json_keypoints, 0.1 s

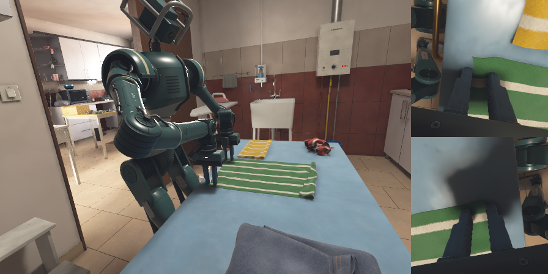R 290 -125 813, 3 1 -100, -100 0 -3, 19. L 282 123 813, 4 0 -100, 100 -1 4, 20. Base. Camera 574 -764 1172, -40 88 -25, 91 40 -8
{"right": {"points": [286.5, -126.0, 933.1, 309.7, -125.2, 813.8, 270.4, -125.3, 812.6]}, "left": {"points": [277.2, 123.1, 932.9, 301.6, 122.7, 813.8, 262.0, 123.1, 812.2]}, "base": [0.0, 0.0, 0.000]}

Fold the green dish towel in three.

{"right": {"points": [292.3, -126.0, 931.1, 305.1, -125.2, 811.4, 285.1, -125.3, 810.9]}, "left": {"points": [282.8, 123.1, 930.9, 296.8, 122.8, 811.3, 276.9, 123.0, 810.7]}, "base": [-0.1, 0.2, 0.000]}
